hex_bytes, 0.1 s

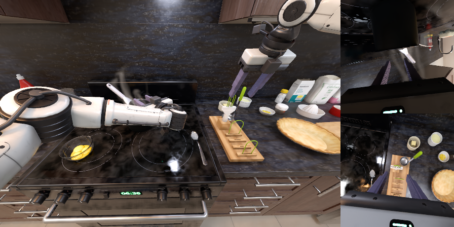R 290 198 425, 0 95 33, 100 -1 2, 67. L -140 262 493, -62 14 78, -78 0 -62, 50. Base. Head -6 35. Camera 432, 0 57 82, 100 0 0

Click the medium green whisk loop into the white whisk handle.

6DD83283681A7FA8057938008008008008008009C2800800800800800
